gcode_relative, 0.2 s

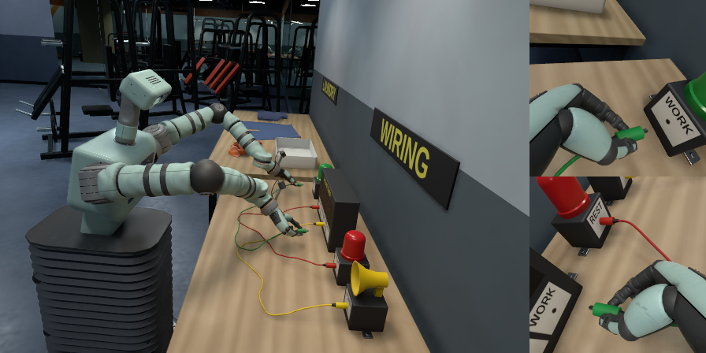R 682 -53 59, 79 36 -50, 11 -88 -46, 2, tips 13 30 104, 14 51 105, 5 38 53. L 689 382 51, 80 -31 -51, -11 -92 38, 3, tips 13 -28 104, 15 -49 106, 6 -38 53. Base. Camera 580 -1120 652, -2 93 -36, 100 4 6

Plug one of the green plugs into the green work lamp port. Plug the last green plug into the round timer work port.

T1 G91 G1 X25.3 Y17.0 Z-10.0 A1.8 B-1.4 C5.7 S0.0
T2 G91 G1 X15.3 Y2.4 Z-6.1 A-0.8 B-0.6 C-2.9 S0.0
